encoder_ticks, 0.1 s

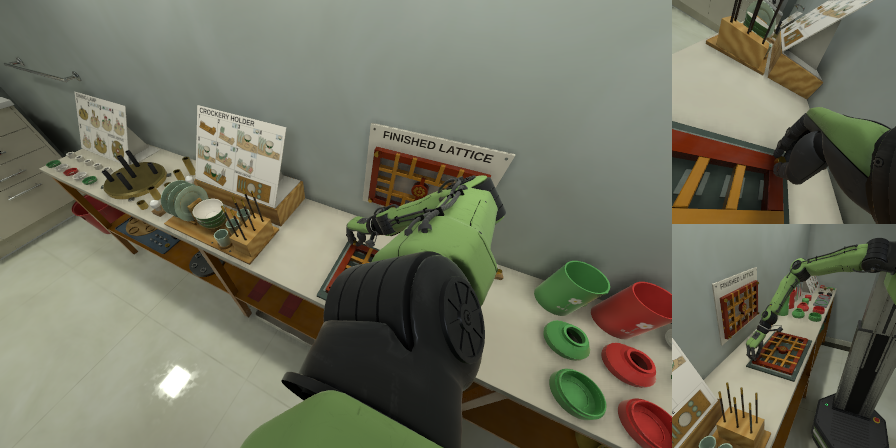R joints -46 68 73 2 82, 260 -618 54, 4 -4 -100, 94 -35 5, 7, tips 15 34 124, 24 55 126, 6 57 125, -10 37 63. Torso joints 809. Base. Head -65 48. Camera 83 -72 783, 28 -61 -74, -91 -42 0
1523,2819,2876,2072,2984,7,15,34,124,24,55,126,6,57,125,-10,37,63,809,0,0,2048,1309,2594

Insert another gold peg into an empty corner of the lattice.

1522,2819,2872,2077,2984,0,16,43,121,22,50,124,6,53,123,-10,37,62,809,0,0,2048,1310,2594
